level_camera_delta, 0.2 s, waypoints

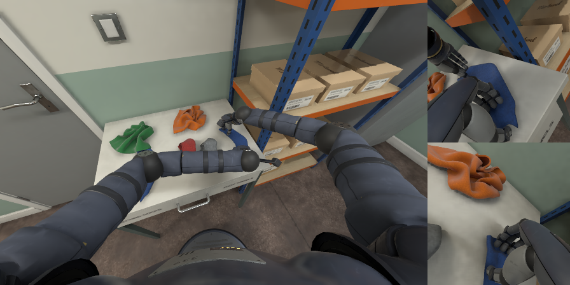R 70 592 552, 0 100 1, -41 -1 91, 34, tips 15 22 125, 21 70 125, 4 70 125, -13 69 122, -27 73 109. L 140 593 347, 1 100 3, -11 3 -99, 41, tips 14 -17 124, 21 -73 125, 4 -73 125, -13 -72 121, -28 -72 109. Base. Head -5 52. Camera 1408, 0 79 62, 100 0 0

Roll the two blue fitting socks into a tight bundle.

R502504498500500500492t500505500i500496500m500496500r500495500l500495500 L499503504500500500481t501496500i500504500m500503500r500504500l500505500 B500500500 E500500
